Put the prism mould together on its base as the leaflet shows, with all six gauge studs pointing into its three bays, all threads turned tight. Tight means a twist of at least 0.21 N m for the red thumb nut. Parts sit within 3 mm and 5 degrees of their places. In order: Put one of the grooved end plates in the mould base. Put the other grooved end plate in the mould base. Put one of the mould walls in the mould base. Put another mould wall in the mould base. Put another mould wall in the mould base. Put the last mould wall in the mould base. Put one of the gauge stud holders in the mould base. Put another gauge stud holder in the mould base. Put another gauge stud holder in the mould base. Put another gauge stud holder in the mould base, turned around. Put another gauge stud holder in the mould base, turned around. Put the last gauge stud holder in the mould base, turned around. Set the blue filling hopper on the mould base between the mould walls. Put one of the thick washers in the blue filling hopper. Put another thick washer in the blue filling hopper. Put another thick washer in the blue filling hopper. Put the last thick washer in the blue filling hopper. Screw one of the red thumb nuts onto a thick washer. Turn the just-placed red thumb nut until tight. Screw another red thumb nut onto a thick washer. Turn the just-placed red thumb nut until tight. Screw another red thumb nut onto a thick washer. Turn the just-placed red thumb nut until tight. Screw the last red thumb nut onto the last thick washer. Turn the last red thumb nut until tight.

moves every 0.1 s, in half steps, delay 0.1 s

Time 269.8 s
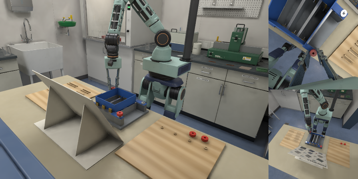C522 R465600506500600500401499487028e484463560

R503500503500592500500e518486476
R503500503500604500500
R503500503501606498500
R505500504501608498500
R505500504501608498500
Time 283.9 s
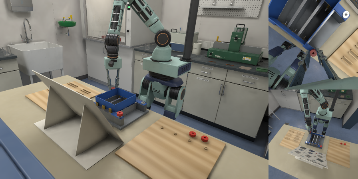C522 R465601506499600500401499486027e483464561

R503500503500536500500
R503500503500532500500
R503500503501534498500e504498495
R503500503501540498500
R503500503500564500500
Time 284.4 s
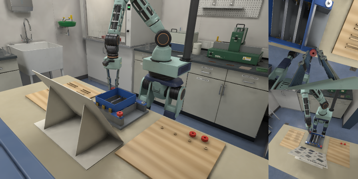C522 R465601506499600500404499528027e486462558

R503500503500588500500
R505500504501600498500
R505500504501598498500e517490475
R505500504500574500500
R506500502498550499500
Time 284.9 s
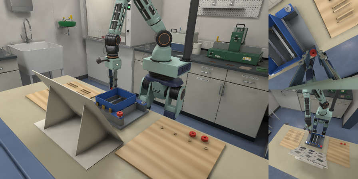C522 R465601506499600500453500588027e491459550

R506500502500536497500
R506500502500534497500
R506500502498534499500
R506500502500538500500
R506500502500562497500
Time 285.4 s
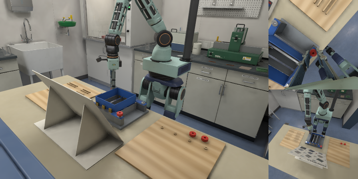C522 R465601507499600500490500600027e493457547

R506500502500588497500
R506500502500588500500e513494479
R506500500500580500500
R506500500500570500500
R506500500500562500500
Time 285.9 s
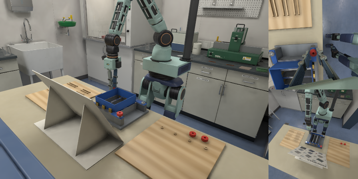C522 R465601507499600500558501582027e497456541

R506500500500554500500
R506500500500552500500
R506500500500550500500
R504500498500548500500
R500500500500490500500
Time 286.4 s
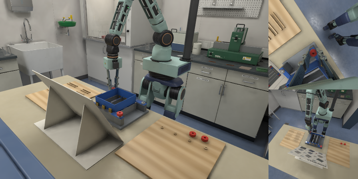C522 R465601507499600500590501545027e499455537

hold
hold
hold
hold
R500500500500520500500
R500500500500538500500
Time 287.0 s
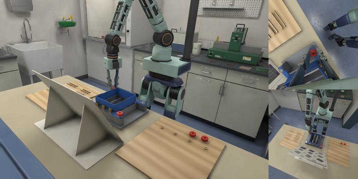C522 R465601507499600500584501554027e499455537

R500500500500528500500
hold
hold
R500500500500518500500
R500500500500534500500
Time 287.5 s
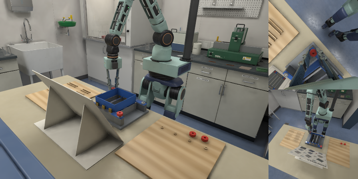C522 R465601507499600500592501538027e500455536

R500500500500524500500
hold
R500500500500504500500
hold
R500500500500502500515
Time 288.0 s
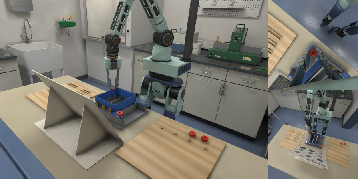C522 R465601507499600500597501526027e501455535

hold
hold
hold
hold
hold
R500476500
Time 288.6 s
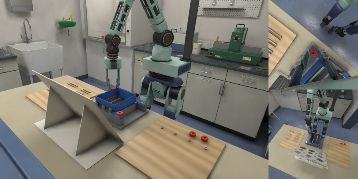C522 R465601507499600500597501525042e501455535

R503452497500498500500
R521438481500480500500
R544438461500458500500
R562458443500440500500e539482510
R576486433500428500500e518494494
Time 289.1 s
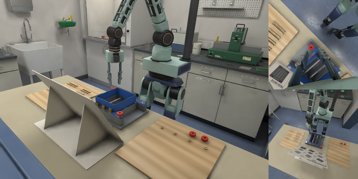C522 R472587501499600500589501546042e513448540

R578502430501426498500e510502482
R580502429501424498500e507504477
R580500429498422499500
R580500429498424499500
R581502427498424499500
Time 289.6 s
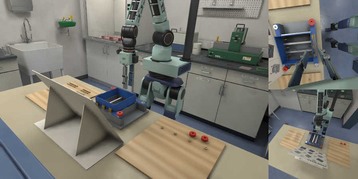C522 R494586482499600500537501593042e515449533

R581502427498422499500
R578500430501424498500
R580500429500424500500
R578500430498426499500e487524457
R578500430498426499500
